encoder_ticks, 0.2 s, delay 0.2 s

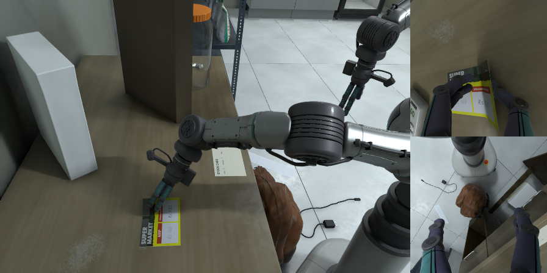R joints 155 1 60 107 -25 -63 -21, 217 25 142, 0 0 -100, 0 100 0, 83, tips 0 -50 96, 8 49 97, -8 49 97. L joints 121 47 20 64 90 59 -49, 396 501 26, 10 61 -79, 47 -73 -50, 18, tips 0 17 96, 8 -12 97, -8 -12 97. Torso joints 184. Camera 53 757 531, 51 -60 -61, -74 -67 4
3813,2060,2732,3265,1766,1329,1811,83,0,-50,96,8,49,97,-8,49,97,3421,2582,2278,2776,3070,2723,1491,18,0,17,96,8,-12,97,-8,-12,97,184

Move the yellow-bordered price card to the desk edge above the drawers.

3813,2060,2731,3265,1766,1330,1811,83,0,-50,96,8,49,97,-8,49,97,3417,2579,2280,2776,3071,2723,1494,12,0,18,95,8,-5,97,-8,-5,97,184
